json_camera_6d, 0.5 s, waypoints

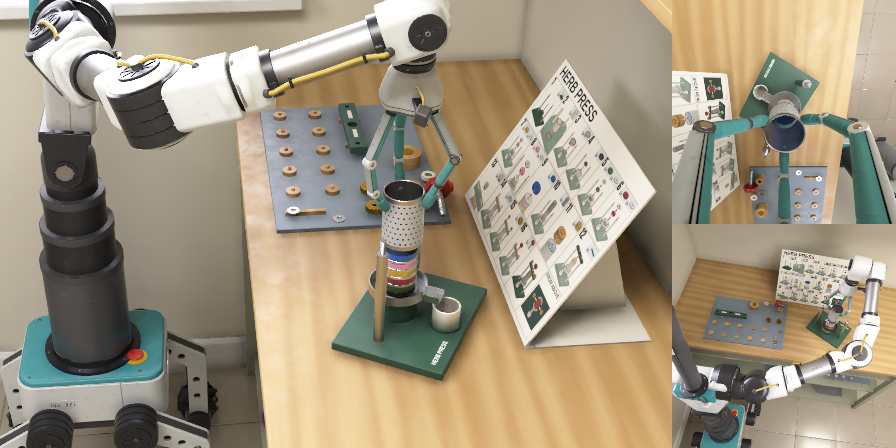R 97 -39 1529, -2 83 55, -92 -23 32, 53, tips 0 -32 198, 29 17 199, -28 17 199. Base. Camera 1025, 2 -83 -55
{"arm": {"position": [0.097, -0.039, 1.529], "rotation": [-0.394, 0.502, -0.770, -0.919, -0.230, 0.320], "gripper": 0.053, "thumb": [0.000, -0.032, 0.198], "index": [0.029, 0.017, 0.199], "middle": [-0.028, 0.017, 0.199]}, "base": [0.000, 0.000, 0.000]}

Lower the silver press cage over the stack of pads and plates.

{"arm": {"position": [0.096, -0.027, 1.537], "rotation": [-0.393, 0.493, -0.776, -0.919, -0.234, 0.317], "gripper": 0.038, "thumb": [0.000, -0.013, 0.194], "index": [0.001, 0.001, 0.190], "middle": [-0.001, 0.002, 0.191]}, "base": [0.000, 0.000, 0.000]}
